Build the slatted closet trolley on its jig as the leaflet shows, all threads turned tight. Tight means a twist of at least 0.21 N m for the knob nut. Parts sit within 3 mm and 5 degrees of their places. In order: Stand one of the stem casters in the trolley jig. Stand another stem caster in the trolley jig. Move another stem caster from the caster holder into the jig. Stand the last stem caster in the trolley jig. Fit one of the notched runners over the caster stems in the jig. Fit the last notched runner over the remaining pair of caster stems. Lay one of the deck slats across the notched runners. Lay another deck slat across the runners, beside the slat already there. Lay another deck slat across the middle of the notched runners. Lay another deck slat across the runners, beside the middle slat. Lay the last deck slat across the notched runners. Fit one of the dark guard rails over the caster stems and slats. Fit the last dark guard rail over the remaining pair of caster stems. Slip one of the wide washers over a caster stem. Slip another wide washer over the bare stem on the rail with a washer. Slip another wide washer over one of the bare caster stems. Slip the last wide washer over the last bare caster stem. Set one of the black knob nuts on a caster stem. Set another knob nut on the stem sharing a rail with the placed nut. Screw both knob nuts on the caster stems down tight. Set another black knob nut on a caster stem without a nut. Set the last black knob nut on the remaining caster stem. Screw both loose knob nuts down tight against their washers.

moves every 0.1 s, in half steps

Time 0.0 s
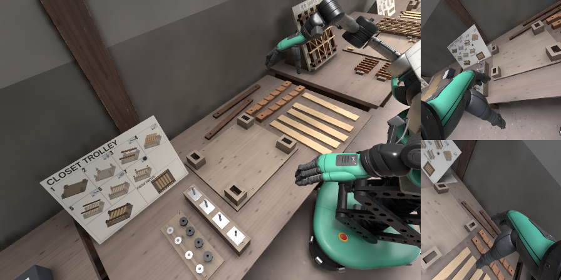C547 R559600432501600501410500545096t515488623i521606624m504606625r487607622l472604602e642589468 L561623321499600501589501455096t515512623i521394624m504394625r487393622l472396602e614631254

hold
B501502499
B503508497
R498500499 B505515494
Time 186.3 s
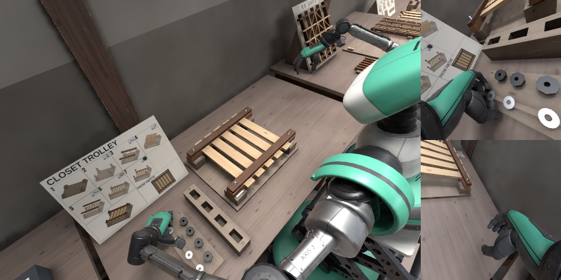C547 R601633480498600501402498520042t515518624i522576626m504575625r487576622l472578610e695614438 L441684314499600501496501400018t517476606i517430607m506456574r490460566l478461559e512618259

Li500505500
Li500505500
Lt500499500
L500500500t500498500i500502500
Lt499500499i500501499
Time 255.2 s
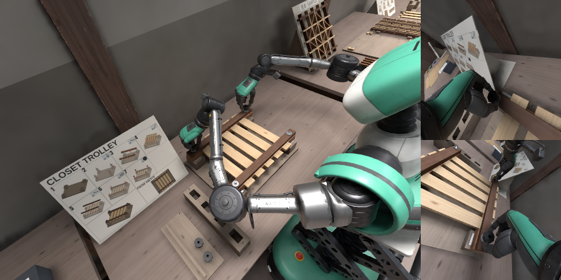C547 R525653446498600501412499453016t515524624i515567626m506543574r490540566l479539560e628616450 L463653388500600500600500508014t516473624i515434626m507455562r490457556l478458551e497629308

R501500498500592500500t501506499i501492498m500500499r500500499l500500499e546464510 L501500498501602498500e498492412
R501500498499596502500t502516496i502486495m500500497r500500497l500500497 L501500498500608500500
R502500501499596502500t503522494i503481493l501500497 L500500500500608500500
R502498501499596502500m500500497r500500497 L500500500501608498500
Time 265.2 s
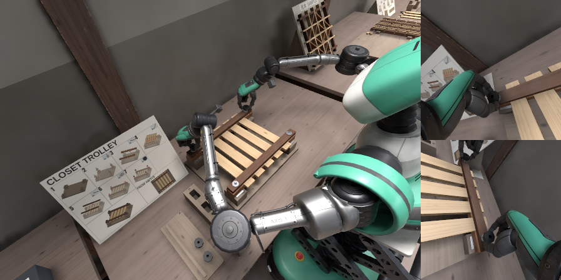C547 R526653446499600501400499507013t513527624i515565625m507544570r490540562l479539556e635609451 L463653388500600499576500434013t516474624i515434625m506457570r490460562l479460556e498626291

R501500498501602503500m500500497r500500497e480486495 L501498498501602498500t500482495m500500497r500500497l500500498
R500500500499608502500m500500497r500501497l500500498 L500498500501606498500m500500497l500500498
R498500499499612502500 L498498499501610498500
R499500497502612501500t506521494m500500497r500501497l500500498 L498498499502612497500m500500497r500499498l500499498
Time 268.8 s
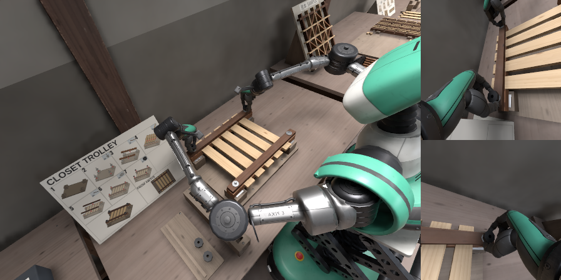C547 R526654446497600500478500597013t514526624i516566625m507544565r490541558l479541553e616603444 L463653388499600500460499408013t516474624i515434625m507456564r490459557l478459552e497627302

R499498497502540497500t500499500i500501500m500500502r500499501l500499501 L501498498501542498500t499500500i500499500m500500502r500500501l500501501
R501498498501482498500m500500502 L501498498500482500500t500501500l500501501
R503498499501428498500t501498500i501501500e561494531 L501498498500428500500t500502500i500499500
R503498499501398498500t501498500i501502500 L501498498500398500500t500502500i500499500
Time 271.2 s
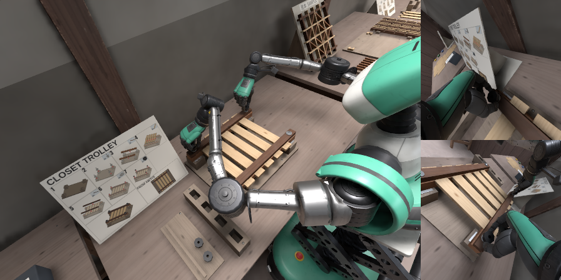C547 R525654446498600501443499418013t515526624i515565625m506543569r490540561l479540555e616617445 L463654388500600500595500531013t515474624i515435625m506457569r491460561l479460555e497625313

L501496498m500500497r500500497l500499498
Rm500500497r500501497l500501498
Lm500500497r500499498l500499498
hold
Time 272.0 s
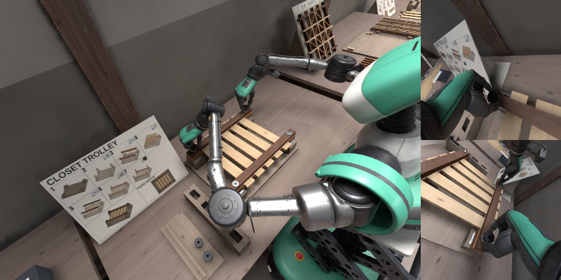C547 R525653446499600501415499447014t515526624i515565625m506544563r490542556l478542551e627616450 L464654388500600500600500493014t516473624i515434625m506456563r490459557l478458551e497625303

R501498498501600503500 L501496498501600498500m500499500r499499499
R501498498499596502500e535460505 L501496498503596499500
R503498499499594502500 L501496498503594499500
R503498499499598502500e493476496 L501496498501598498500
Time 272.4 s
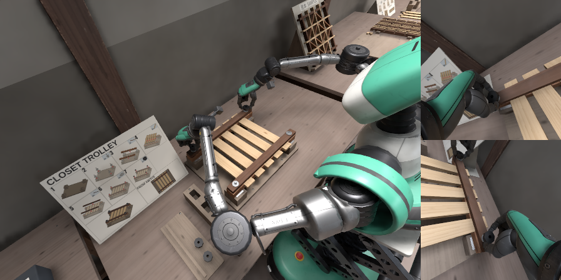C547 R526653446498600500401498514014t514526624i515565625m506545563r490543556l478542551e635608451 L464653388500600500571500430014t516473624i515434625m506455563r490458556l478458551e498625289

R501498498502604501500t505520494m500501500 L501496498501604498500
R501498498502608501500 L499496497501608498500
R501498498500610500500 L498496499501610498500
R500498500500612500500 L500496500501612498500e491502567
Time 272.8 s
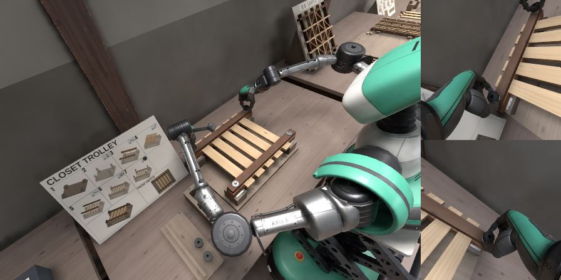C547 R526653446497600500439498579014t515526624i515565625m506545563r490543556l478542551e626605448 L463653388499600499502499400014t516473624i515434625m506455563r489458556l478458551e498626292

R499498497501612498500t503519495i503482494e402480453 L500496500502612497500t499482495r500499500
R499498497501588498500t501509498i501491498 L501496498502586497500t500491498i502509498
R500496496501546498500t499500500i499500500 L503496499501546498500t500501500i500499500r500501500
R503498499502488497500t500499500i500501500 L501496498500488500500r500501500
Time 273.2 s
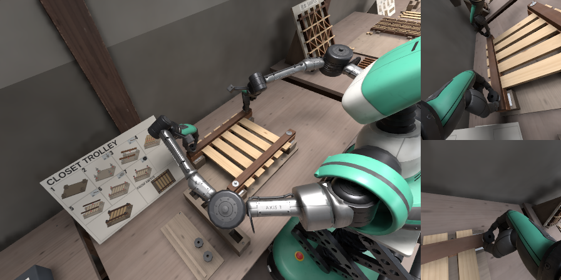C547 R525654446497600501494499600015t515526624i515567626m506545563r490543556l478542551e612603441 L463653388500600501445501417015t516474624i515433626m506455563r490457556l478458551e497626306

R503500499502434497500t501498500i501501500e554494526 L501496498497432501500t500502500i500499500
R503498499501400498500t501497500i501501500 L502498497497400501500t500502500i500499500
R503496499501390498500t500496500i500502500 L504498498500390500500t500504500i500498500
R501500498501388498500t500497500i500503499e578518530 L502500501502388501500i500497500
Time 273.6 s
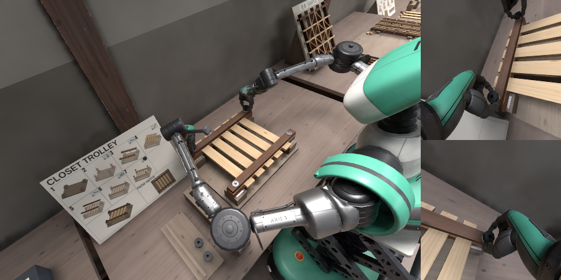C547 R526653446498600501437498578019t515523624i515570626m506545563r490543556l478542551e625604448 L464653388500600499504499400019t516477624i515430626m506455563r490458556l478458551e498626292

R501500498499390497500t500499500 L500502500502390501500i500498499
R500498500500394500500i500503500m500500501r500499501l500500501 L500500500502396501500m500500501r500500501l500500501
R501498503499400502500i500501500m500499505r500498504l501498503 L500498500501402503500i500499500m500501505r500500503l501502503
R501498503499404502500m500498507r500499503l500499503 L502498501501404503500m500500506r500501504l501503504e492494535
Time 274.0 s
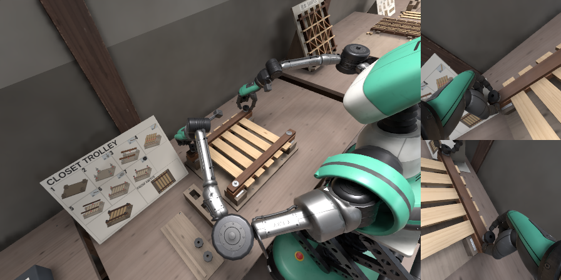C547 R526653445498600501402498521022t515522624i515573625m506545563r490543556l478542552e635610451 L464653388500600500566500424022t516478624i515428625m506455564r490458557l478458552e498625289

R499498502500404500500m500498508r500498506l501498505 L502500501499404502500m500500506r500501507l500501504
R499500502500404500500t500501500i500499500m500499507r500499507l501499506 L500500500499404502500t499499500i500502500m500501507r500501507l500501506
R499500502498398499500t500504500i500496500m500500505l501499505e433522482 L500500500500398500500t499495500i500506500
R500500500498394499500 L500502500498394499500l501501503
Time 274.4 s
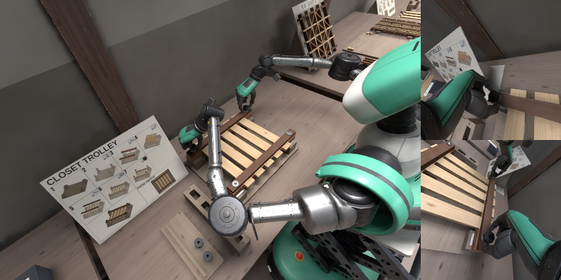C547 R526653446498600501417499445019t515523624i515571625m506543573r490540565l479539559e627616450 L464653388500600502600500495020t515477624i515429626m506457573r490460565l478461559e497625302

R499496497500422500500t500504500i500496500 L502500501497422501500t500496500i500506500
R499498497500464500500t500499500i500496500 L503500499497464501500t500501500i500506500
R501498498500524500500i500496500 L501500498497524501500t501498500i501504499
R501500498500576500500i500496500e572492528 L501500498498578499500t501490498i501510497m500500498r500500498l500500499e495492431
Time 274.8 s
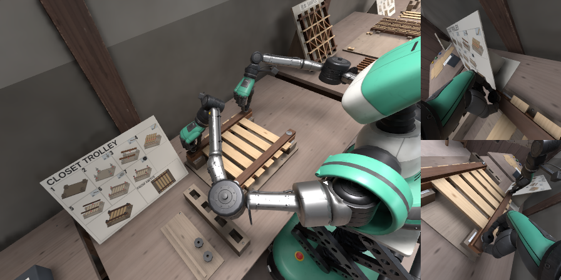C547 R525653446498600500434499425017t515523624i515567625m506543574r490540566l479539560e620617447 L463653388499600501598500522016t515476624i515433626m506457574r490460566l479461559e497625310

R503500499500600500500i500498500 L504500498498600499500t502482495i503517494m500500497r500500497l501500497
R503498499500602500500t500508499i500494499m500500499 L504498498498602499500t501479494i503519494
R502500501499600502500t501515497i502487496m500500497r500500497l500500497 L503498499500598500500i503520493m500500497r500500497
R502500501501596503500t502521494i503480493e531456503 L502498501501596498500m500500497r500500497l501500497
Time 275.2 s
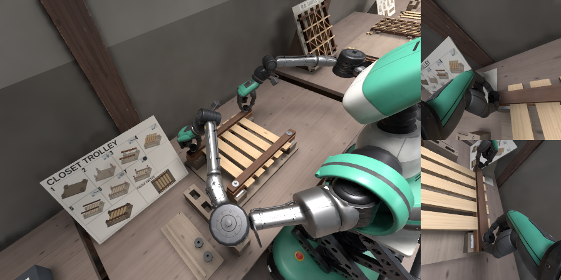C547 R526653446499600500401499487014t515526624i515566626m506543573r490540565l479539559e634612451 L464653388500600500588500452013t516473624i516434625m506457571r490460563l479461557e497625293

R502498501501596503500t502518495m500500497r500500497l501500497 L503498499501596498500m500500497
R502498501501600503500t503519495i503480493m500500497r500500497l501501497e483482494 L501498498501600498500m500500497r500500497
R500500500500606500500m500500497 L501498498501606498500i503520494m500500497r500499497l500500498
R500500500500610500500i502480493m500500497r500500497l500500498 L500498500501610498500
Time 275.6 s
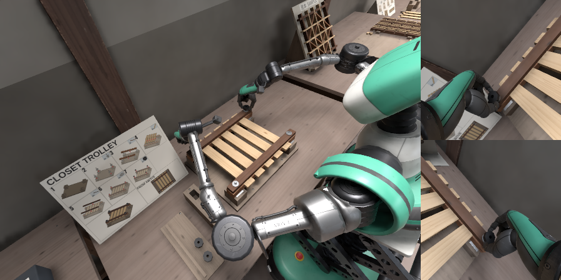C547 R526653446498600500417498556013t514527624i517565625m507543569r490540561l479540555e631607450 L464653388499600499533499406013t516474624i515434625m506457567r490460559l479461554e498625288

R503500499502612501500m500500497r500500497l500500498 L498498499501612498500m500500497r500499498l500499498
R503500499502612501500e413480462 L500498500502612497500
R501498498501606498500t503514497i502485496m500500498e411478454 L501498498502606497500t500486496i503516495r500499499e494494590
R501498498501570498500t500505499i501495499m500500501r500500501l500500501 L503498499501572498500t500495499i501505499m500500501r499500500l500501500
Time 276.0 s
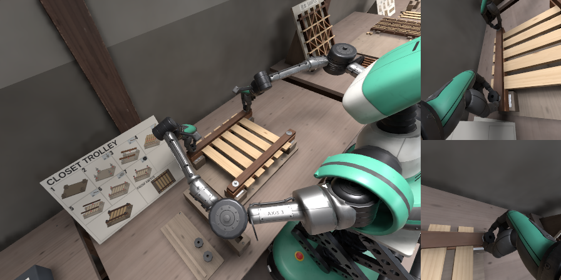C547 R526654446497600500482499598013t515526624i515565625m507544566r490540558l479540553e615603443 L463653388500600501456501410013t516473624i515434625m507457564r490459558l479460552e497626302

R502498497501524498500t499500500i501501500 L503498499500526500500t500501500i500499500m500500502r500500501l500501501
R504498498501464498500t500499500i501501500 L501498498497464501500t500501500i500499500
R503500499501416498500t500498500i501501500e568498535 L501498498497414501500t500502500i500498500
R503500499501392498500t499497500i500501500 L503498499500392500500t500503500i500498500
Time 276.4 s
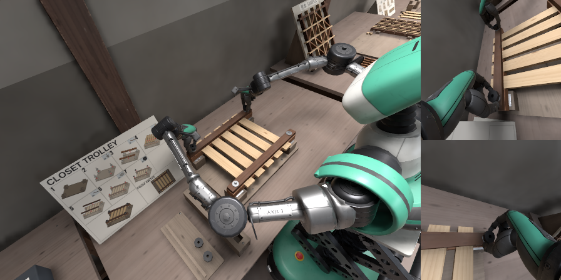C547 R526654446498600501466499594016t515525624i516569626m507544568r490540560l479540554e618603445 L463653388499600499472499404016t516475624i515431626m507457566r490459559l479461553e497626298

R501498498501388498500t499496500i500502500 L503498499502388501500t500504500i500497500
R501498498500388500500e575520527 L500498500502390501500t500502500e508484449
R500498500500390500500t500499500 L502500501502392501500t500501500
R500496500500396500500i500501500m500500503r500500502l500500502 L502498501503398502500m500500504r500500502l500500503
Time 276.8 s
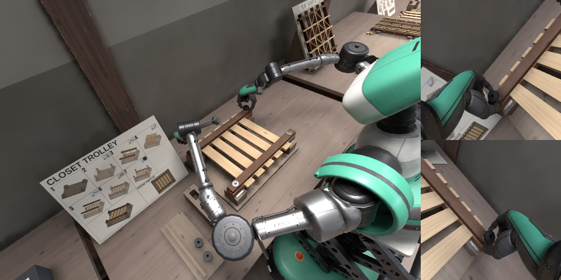C547 R526654446499600501413499549020t514521624i516571626m507544568r490540560l479540554e633607451 L463653388500600499541499409021t516478624i515428626m507457566r490459559l479461553e498624288

R500498500499402502500 L502500501501404503500t500501500m500500506
R499498502499404502500t501500500m500500504r500500504l500500503 L500498500499406502500m500500506l501501503
R499498502499402502500i500501500m500500504 L500498500499404502500t499501500m500500502r500500502l500500502
R499498502499400502500t501504500i499495499r500500504l501499503e451528488 L502498501499400502500t499496500i500506499m500500503r500501506l500500504e493498576
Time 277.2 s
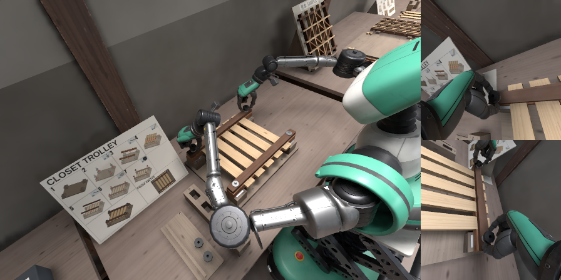C547 R526653446499600501404499471020t515522624i516571626m507543572r490540563l478540557e632614451 L464653388500600501594500466021t516479624i515428626m507457572r490459561l479462556e497624295

R498498499500396500500t500505500 L502500501499396502500
R498498499500402500500i499495500 L502498501499404502500t500496500i500506500
R499500497499436502500t500499500i500496500l500500501 L502500501497438501500t501500500i500501500
R501500498500486500500i500496500 L502500501498486499500t501492498i501507498m500500499r500500499l501500499
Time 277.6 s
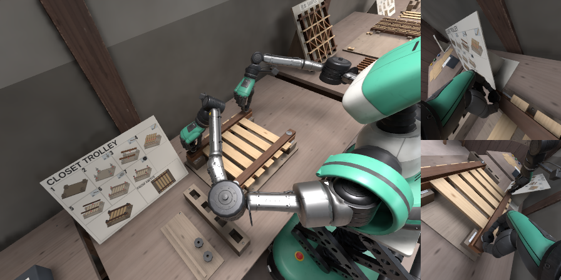C547 R525654446497600500440499420016t515524625i515567626m507543574r490540566l479539559e618618446 L463653388499600501596500528016t515476624i515432626m507457574r490460566l478461560e497625311

R500498500501548498500i501494500e545492518 L501500498498546499500t501485496i502514495m500500497r500500497l501500497
R502498501500590500500t500508499i501495499 L502498497498590499500t502481495i503518494e496492420
R503498499499604502500t501515497i502488496m500500497r500500497l500500498 L504498498498602499500t501482495m500500497r500500497
R503498499499602502500t502522494i503481493l501500497 L503498499500600500500i503517495m500500497r500500497l501499497
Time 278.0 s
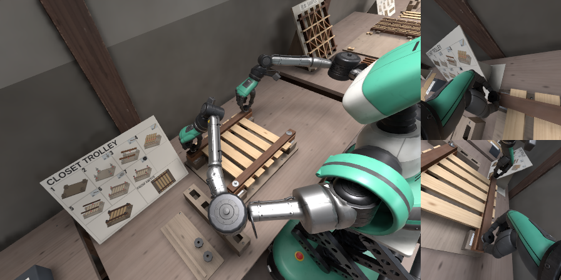C547 R525653446498600501413499451015t514524624i515565626m507543574r490540566l479539560e630615451 L464653388500600500599500487013t516474624i516434624m507457571r490460564l479461557e497624299

R501500498499598502500i503480493m500500497 L501498498501598498500m500500497
R501500498501596503500t504520495i503479493m500500497r500500497l501501497e519456500 L501498498501596498500m500500497r500500497
R501498498501598503500t504519495m500500497e498472496 L501498498501598498500i502518494m500500497r500500497l500500498
R503498499501602503500i502480493m500500497r500500497l500500498 L501498498501602498500
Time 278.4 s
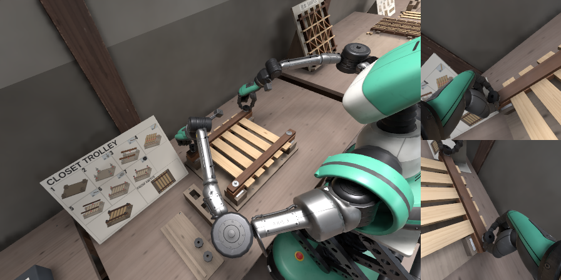C547 R526653446498600501404498528013t514526624i515565625m507544569r491540561l479540556e634608451 L464653388500600499560499420013t516473624i516434625m507457567r491460560l479460554e498624288

R502500501501606503500i503480493m500500497r500500497l500500498 L500498500501606498500m500500497r499499497l500500498
R500500500499608502500 L500498500501608498500
R500500500500610500500m500500497r499501497l500501498 L500498500502610497500
R501500498500612500500e409480458 L500498500502610497500m500499498r500499499l500499499e491498579
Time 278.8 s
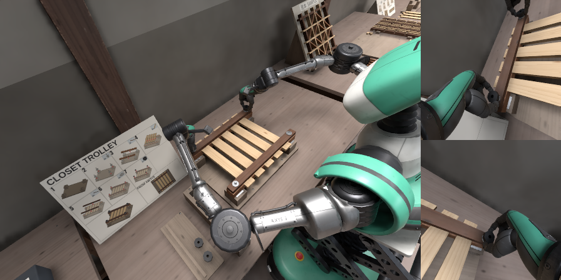C547 R526654446497600499443499582013t515526624i515565625m507544566r491540559l479540554e622605447 L463653388499600499497499400013t516473624i515434625m507457565r490460558l479460552e497626295

R500498496503596499500t501512497i501487496r500500499l500500499 L501498498501598498500t500490497i501511497m500499499
R500498496503558499500t500502500i500498500m500500501r501499501l500499501 L501498498501560498500t500498500i500502500m500500501r500500501l500500501
R499498497501524498500t500499500i500501500m500500502 L503498499501524498500t500501500i500499500m500501501r500501501l500501501
R501498498500508500500t501498500i501501500r500500501 L501498498500506500500t500502500i501499500
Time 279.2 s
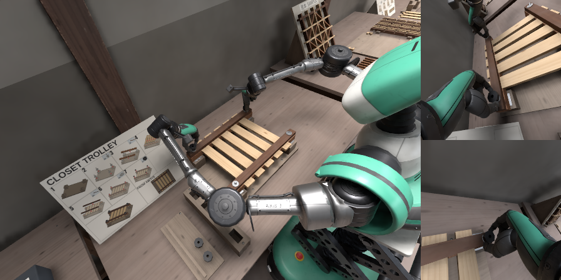C547 R526654446498600500495499600014t515526624i515567626m507544565r491540558l479540553e611604441 L463653388500600501444501417015t516474624i515433625m507456564r490459558l479460552e497625306

Rt500498500i500501500 Lt500502500i501498500
Rt500497500i500501500 L500498500
Rt500497500i500503500
Ri500503499
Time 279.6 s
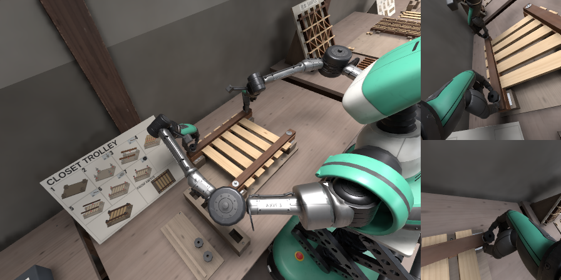C547 R526654446498600500497499600020t515522624i515571626m507544566r491540559l478539554e611604441 L463653388500600500443500418018t516476624i516430625m507457564r490460558l478460553e497624307

Ri500502499
Rm500500503r500500502l501500502 L500500500
Rm500500505r500500504l500500502 L500502500
Rm499500506r500499504
Rm499500505l500500502
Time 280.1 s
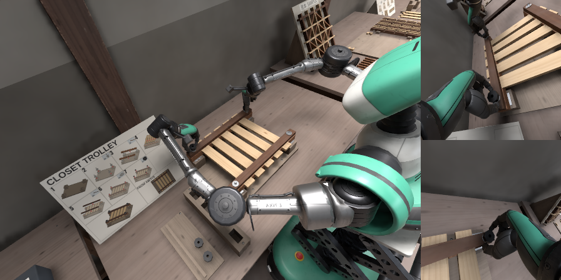C547 R526654446498600501497499600021t515522624i515572625m507543571r491540562l478539556e611604441 L463654388500600500443500418018t516476624i516430625m507457564r490460558l478460553e497625307

Rr500500502
R501500498500498500500l500500502 L500498500500496500500
R500500500500464500500r500500502l500500502e530494516 L500498500500462500500
R502500501501420498500r499500502 L500500500499420502500t499502500i499499500m500500504r500500502l501500502
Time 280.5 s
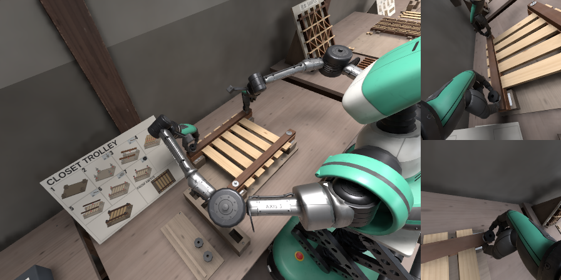C547 R525654446498600500487499599021t515522624i515572625m506543574r491540564l478539558e613603442 L463654388500600500452500412018t516476624i516430625m507457564r490460558l478460553e497625304

R504498500501394498500l500500502e590502541 L503498499499396502500m500500506r500501503l501501504
R503498499500388500500r500501501 L506496499502390501500i499498500m500500506r500499504
R502498501500390500500 L503498499503390502500i500499500r500499504l500500503
R500500500500392500500e560524521 L502502501502392501500m500500502r500499503l500500503
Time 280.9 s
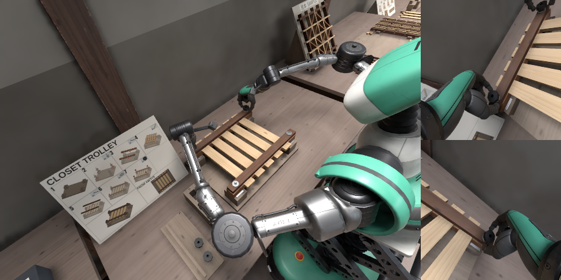C547 R526654446499600501421499561021t515522624i515572625m506543574r490540566l478539560e630606450 L464654388500600500528500404020t515478624i515428625m507457571r490460562l479461557e498624288

R499498502499396502500l501500500 L499498502502396501500t500501500m499500502r500500502l500500502
R499498502499400502500 L500498500501402503500m499499503r500500502l500500502
R500496500499404502500 L502496501501406503500i500499500m500500502r500500502e493496542
R500498500499404502500 L500498500499404502500m500499502
